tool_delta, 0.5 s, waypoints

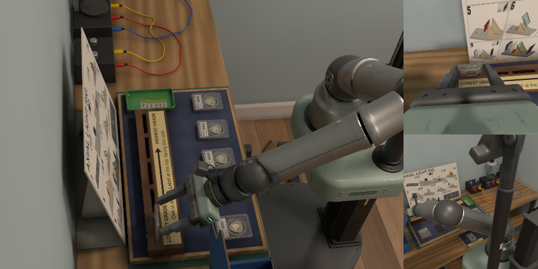R -4 1116 703, -82 55 -12, -14 0 99, 68. Camera 2043, 5 76 64, 100 -7 0

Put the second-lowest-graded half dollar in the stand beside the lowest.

R470615450499435502510
